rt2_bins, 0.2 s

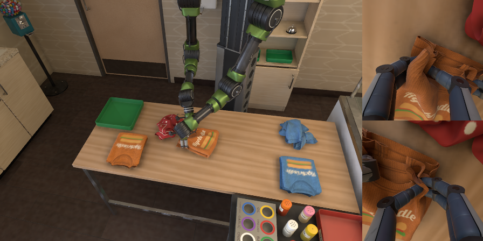R 404 10 25, 3 3 -100, -64 -77 -4, 0, tips 0 -7 141, 12 6 144, -12 6 144. L 507 47 19, -4 -2 -100, -76 -65 4, 3, tips 0 9 141, 12 -11 144, -12 -11 144. Base. Camera 1169 664 1190, -50 -47 -73, -64 77 -6

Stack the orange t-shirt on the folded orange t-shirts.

0 128 128 128 128 128 128 255 128 128 128 128 128 128 128 128 128 127 128 128 128 128 128 255 128 121 124 128 134 125 128 134 125 128 128 128
